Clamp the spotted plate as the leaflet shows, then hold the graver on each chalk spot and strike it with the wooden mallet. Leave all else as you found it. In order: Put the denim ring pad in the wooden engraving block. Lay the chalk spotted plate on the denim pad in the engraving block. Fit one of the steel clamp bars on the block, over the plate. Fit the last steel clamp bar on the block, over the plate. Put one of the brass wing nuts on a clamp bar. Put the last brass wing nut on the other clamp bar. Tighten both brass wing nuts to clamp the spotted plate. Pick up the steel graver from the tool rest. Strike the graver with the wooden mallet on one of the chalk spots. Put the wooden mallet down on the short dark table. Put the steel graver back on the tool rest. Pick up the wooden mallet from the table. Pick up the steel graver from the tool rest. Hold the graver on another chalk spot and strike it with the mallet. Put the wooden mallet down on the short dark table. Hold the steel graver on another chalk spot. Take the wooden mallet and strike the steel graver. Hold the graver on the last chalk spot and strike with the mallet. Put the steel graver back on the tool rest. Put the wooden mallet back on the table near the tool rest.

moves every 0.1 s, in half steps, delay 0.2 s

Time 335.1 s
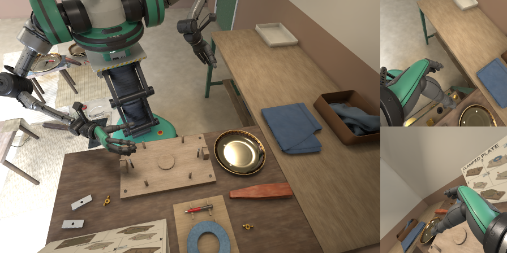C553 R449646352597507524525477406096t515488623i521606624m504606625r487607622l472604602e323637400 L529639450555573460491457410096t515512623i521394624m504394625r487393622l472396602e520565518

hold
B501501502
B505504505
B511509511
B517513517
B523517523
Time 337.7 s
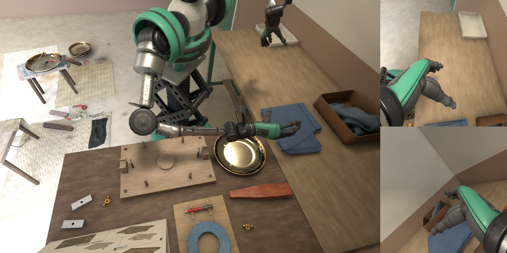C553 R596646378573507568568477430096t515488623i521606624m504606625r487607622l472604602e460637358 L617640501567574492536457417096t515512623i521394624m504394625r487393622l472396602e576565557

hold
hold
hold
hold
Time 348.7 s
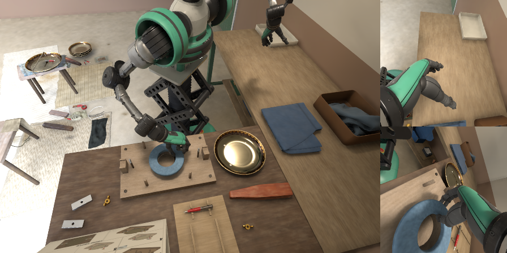C553 R491686357514595472589500545028t515523625i524567625m507566625r490543556l478541551e418645425 L618639502567573492537457418096t515512623i521394624m504394625r487393622l472396602e577565558

R496534504523502516500
R496536501519500515500
R499526501510500507500
R499514501
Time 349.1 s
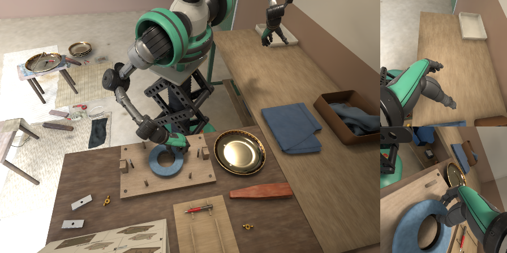C553 R490690358509598480590501544028t515523625i524567625m507566625r490543556l478541551e418646421 L618639503567573492537457418096t515512623i521394624m504394625r487393622l472396602e577566558

hold
Rt503523493m499490496
hold
R500502500t503517495i499492498m499492497
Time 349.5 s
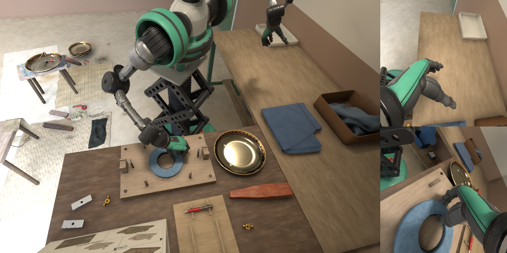C553 R490693358506599484589502545028t514523625i524567625m507567625r490543556l478541551e419647419 L618639503567573492537457418096t515512623i521394624m504394625r487393622l472396602e577566558

Rt501506499i500497499m500497499
Rt500499500i500501500m501500500
Rt500499500m501501500
Rt500498500i500502500m500502500
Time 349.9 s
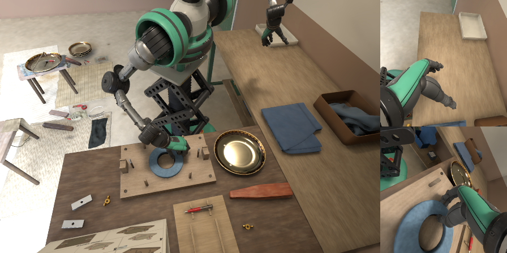C553 R490693358505599484589502545029t514523624i524567625m506567625r490543556l478541551e419647419 L618639503567573492537457418096t515512623i521394624m504394625r487393622l472396602e577566558

Rt500498500i500502500m500502500
Rt500495500i500506500m500506500r500499501l500499501
Rt501489500i500511500m500512500r500499502l500499504
Rt501487500m500510500r500498506l500499503
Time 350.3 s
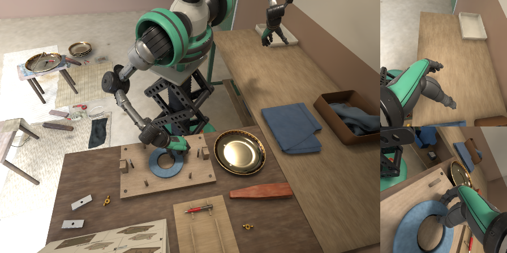C553 R490693358505599484589502545033t514521624i524570626m506570625r490543556l478541551e419647419 L618639503567573492537457418096t515512623i521394624m504394625r487393622l472396602e577566558

Rt502489500r500499504l501498504
Rt502493500r500497504l501499505
Rr500498503
R500496500t501499500i499500500r500499503
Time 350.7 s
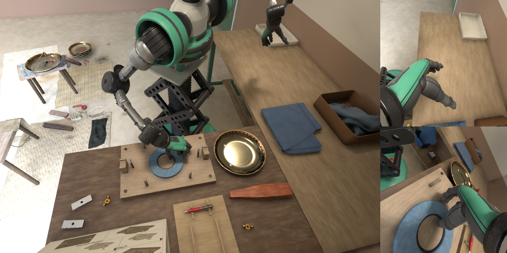C553 R490694358505599484589502545055t514510624i524580626m507580625r490541561l478540555e419647419 L618639503567573492537457418096t515512623i521394624m504394625r487393622l472396602e577566558

R500476500t501501500
R500448500t500504500r500500502
R501420499t499505500r500501502
R501408499
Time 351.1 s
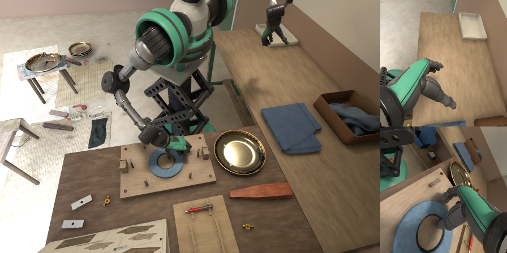C553 R490692358505599484590502544058t516508624i524580625m507581625r490539564l479539559e418647418 L618639502567573492537457418096t515512623i521394624m504394625r487393622l472396602e577566558

R500436500t499503500
R500474500
Rt500501500
hold
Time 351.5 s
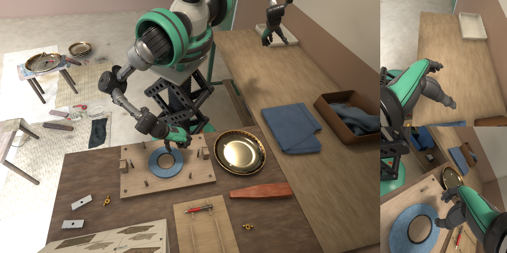C553 R490677358505599484589502545053t515512624i523580625m507581625r490540566l479539559e417645415 L618639503568573492537457418096t515512623i521394624m504394625r487393622l472396602e577566558

hold
Lr500502500
Li501500500m501500500r500520501l501508504
Li502500500r501552487l503537506
Lm502500500r502563458l507561486
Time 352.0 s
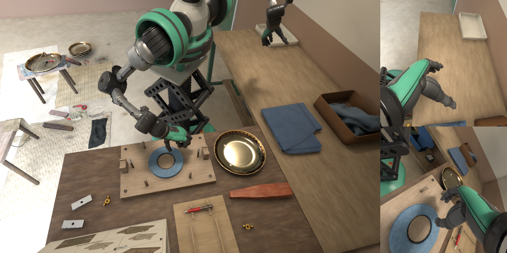C553 R490676358505599484589502545053t515513624i523580625m507581625r490540566l479539559e417645415 L618639503567573492537457418096t515512623i521394624m504394625r487395622l472396602e577566558

Li502500500r502543447l506555457
Lr502515460l505527453
Lr501502486
Lr500500498l500499491
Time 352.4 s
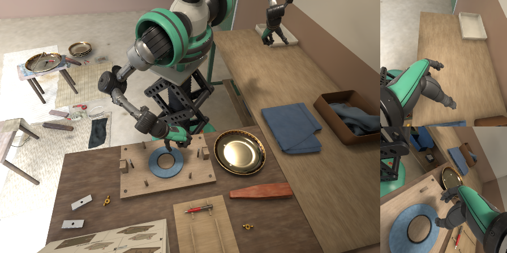C553 R490676358505599484589502545053t515513624i523580625m507581625r490540566l479539559e417645415 L618639503567573492537457418096t515512623i524395624m506394625r490460572l479462570e577566558

Lr500500498
L497502500497500503500r500499496l500500499
L492512497493498507500l500500499
L482526489484494515500e498512510
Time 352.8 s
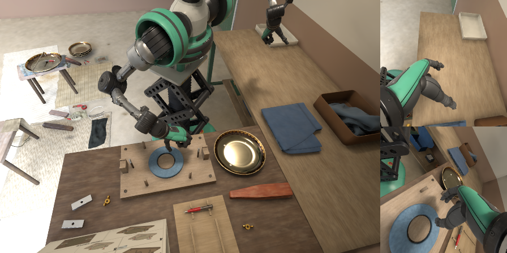C553 R490676358505599484589502545053t515513624i523580625m507581625r490540566l479539559e417645415 L618639502567574492537457418096t515512623i524395624m506394625r490460568l479461561e577566559

L472540482474492524500e497518514
L462548470465490533500e495532524
L449552457455486539500e492542529
L442552440443482544500e489552532
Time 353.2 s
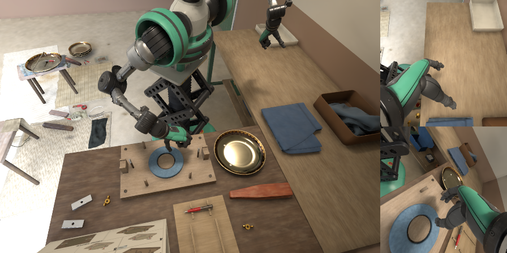C553 R490676358505599484589502545053t515513624i523580625m507581625r490540566l479539559e417644415 L612647498556581482549451428096t515512623i524395624m506394625r490460566l479461560e576570562

L435542418433478548500e489562532
L433526398423474552500e486574535
L438504380416466556500e486586532
L451476368407460559500e486596524
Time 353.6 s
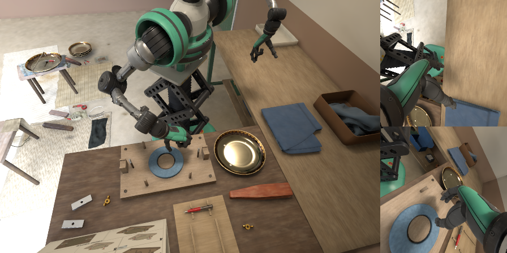C553 R490676358505599484589502545053t515513624i523580625m507581625r490540566l479539559e417645415 L600655485536583457571446455096t515512623i524395624m506394625r490460566l479461560e575578566

Re501502501 L470450362404452561500e485604516
L498428365404444564500e486610508
L528420377410436567500e489620494
L562412391414432566500e491618481
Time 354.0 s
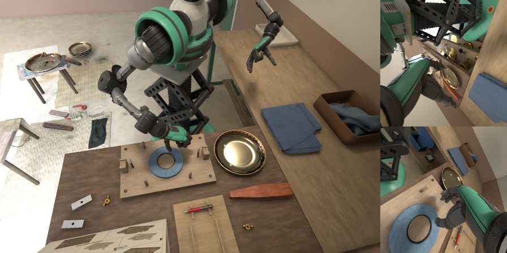C553 R490676358505599484589502545053t515513624i523580625m507581625r490540566l479539559e417644415 L591648457526556421595471511096t515512623i524395624m506394625r490460566l479461560e572595571

L591424413421428565500e491618467
L617448435434424558500e493616454
L626482451453424555500e495612442
L616520455471430554500e497604429
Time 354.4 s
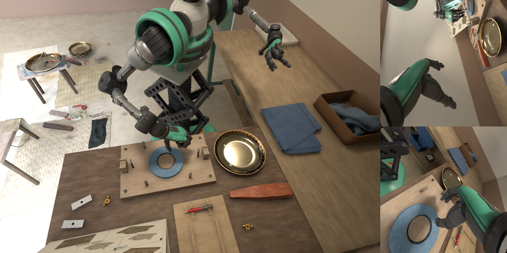C553 R490676358505599484589502545053t515513624i523580625m507581625r490540566l479539559e417645415 L606631437549525416577533555096t515512623i524395624m506394625r490460566l479461560e570618568

L587556450489440556500e499596419
L548584440506456560500e499584411
L503602427519476562500e499574405
L461602414529494558500e501560404
